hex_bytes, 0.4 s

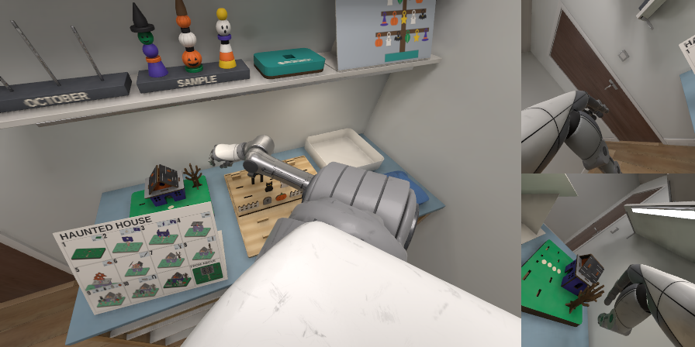R -175 580 587, -38 85 35, -91 -41 0, 8, tips 16 33 134, 17 68 135, 7 47 80, -11 44 71. L -584 527 -133, -39 89 25, 75 46 -47, 104, tips 9 10 133, 25 -112 135, 6 -113 135, -11 -113 131. Base. Head -58 47. Camera 1569, 0 73 68, 100 0 0

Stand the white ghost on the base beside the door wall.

7B268F7977B08D99B4ED0800800800800800800800800800800800800800800800800800800000800800800800800800800800800800800800800800800800800
